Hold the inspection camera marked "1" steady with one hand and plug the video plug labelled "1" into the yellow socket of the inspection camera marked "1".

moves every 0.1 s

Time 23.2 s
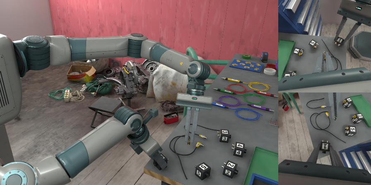C528 R521672437541587527555500416039e424631372 L547658449486586451404500528009e495595542

L487506498500523500500
L487507497500523500500
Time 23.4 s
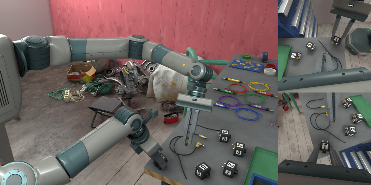C528 R521672438541587527555500416039e424631372 L545659449480586454408500540009e497596539

L487509496500523500500
L487510495501523500500
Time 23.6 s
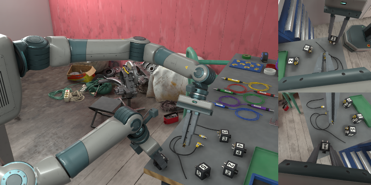C528 R521672438541587527555500416039e424631372 L543661449474586456414500552009e498597536

L487511495501523500500
L487511494500523500500
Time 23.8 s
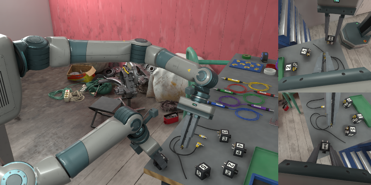C528 R521672438541587527555500416039e424631372 L541663448468586460422500562009e500598532

L486512493500522500500
L486512492500521500500
